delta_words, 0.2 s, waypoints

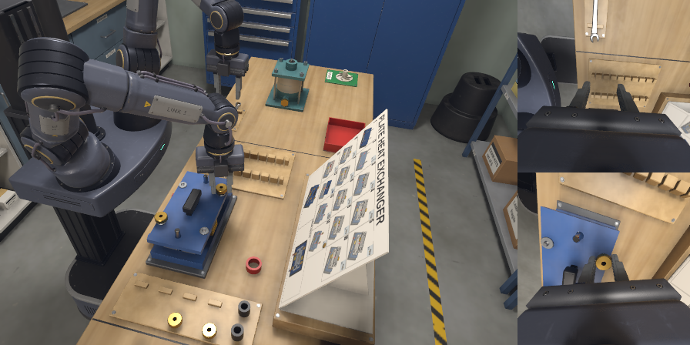R -69 650 651, 0 100 0, 99 0 14, 29. L -69 553 954, 0 100 0, 97 0 -24, 50. Base. Camera 756, 3 67 74, 100 -4 0

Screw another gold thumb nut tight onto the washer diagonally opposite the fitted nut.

R down 1 near 1 cw 30 tipright 1 close 29 L right 0 tipaway 0 B500500500
